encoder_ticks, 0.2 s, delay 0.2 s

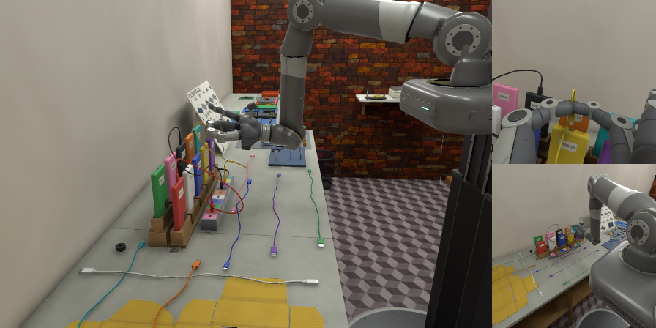R joints 28 73 -9 102 9 -121 133, 703 -252 1022, 99 7 12, 5 -99 14, 0, tips 0 -14 158, 30 126 156, 0 5 160, -30 123 159. Torso joints 909. Base. Camera 583 951 1338, 0 -94 -34, -100 1 -1
2361,2875,1941,3214,2145,677,3565,0,0,-14,158,30,126,156,0,5,160,-30,123,159,909,0,0,2048

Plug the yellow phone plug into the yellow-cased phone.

2356,2886,1944,3193,2148,694,3558,0,0,-7,154,30,126,155,0,-6,153,-30,123,159,909,0,0,2048
